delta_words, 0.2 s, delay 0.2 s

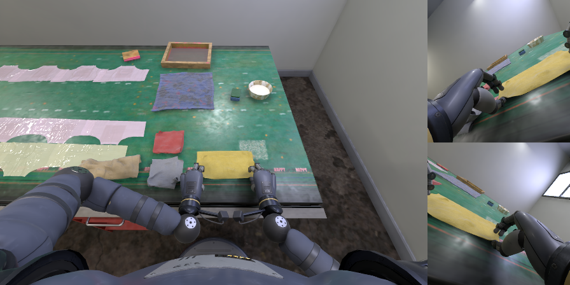R 147 622 280, -7 81 58, 5 -58 81, 16, tips 15 33 124, 23 64 125, 6 64 125, -10 41 61, -22 40 56. L -51 622 281, 7 80 59, 5 59 -81, 17, tips 15 -33 123, 24 -64 125, 6 -64 125, -10 -41 63, -21 -39 56. Base. Head 0 55. Camera 1499, 0 82 57, 100 0 0

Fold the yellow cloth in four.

R up 2 near 3 open 14t499491501i500505500m500505500r500499503l500500502 L up 1 near 3 open 13t500508501i500494500m500495500r500500502l500500504 B500500500
